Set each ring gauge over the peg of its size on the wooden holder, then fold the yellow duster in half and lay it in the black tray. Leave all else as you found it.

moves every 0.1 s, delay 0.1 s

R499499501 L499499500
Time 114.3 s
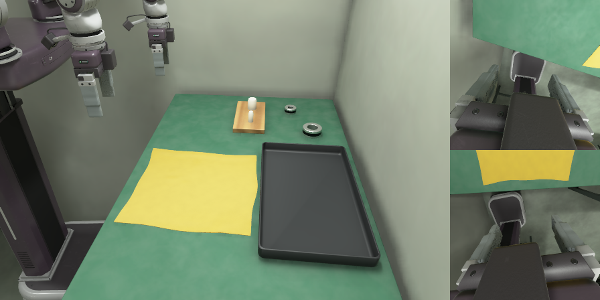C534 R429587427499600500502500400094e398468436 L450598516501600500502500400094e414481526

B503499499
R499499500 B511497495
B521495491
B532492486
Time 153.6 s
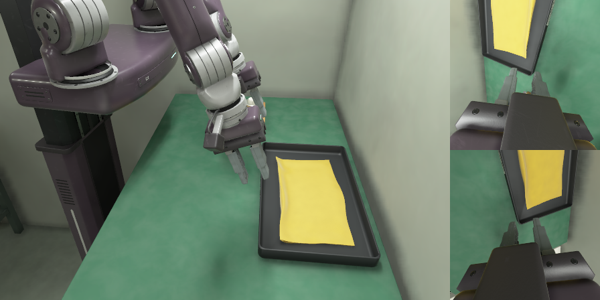C534 R514602379534594496593465490030e460490400 L520601440544590495411544509030e470496479

hold
L499499501
hold
hold
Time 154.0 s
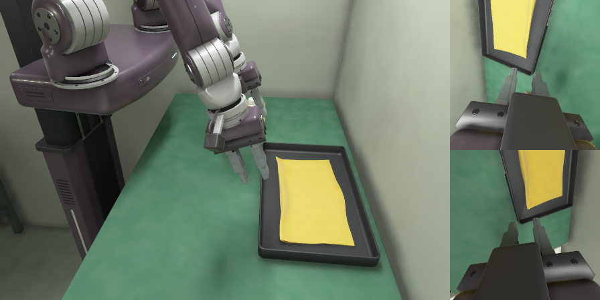C534 R514602379534594497593466490030e460490400 L520601440543590495411544509030e470496479

hold
hold
hold
hold
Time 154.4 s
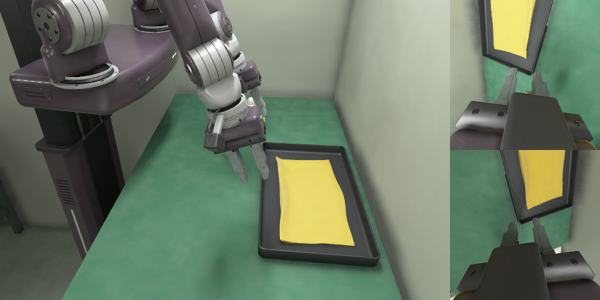C534 R514602379534594497593466490030e460490400 L520601440543590495411544509030e470496479

hold
hold
hold
hold
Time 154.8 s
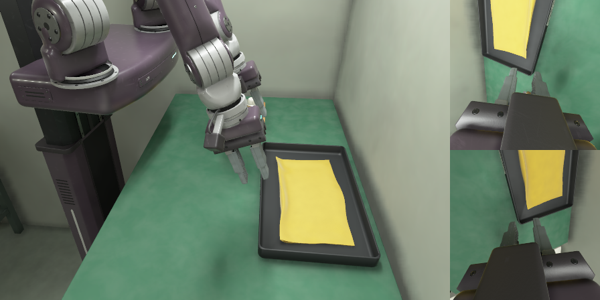C534 R514602379534594497593466490030e460490400 L520601440543590495411544509030e470496479

done
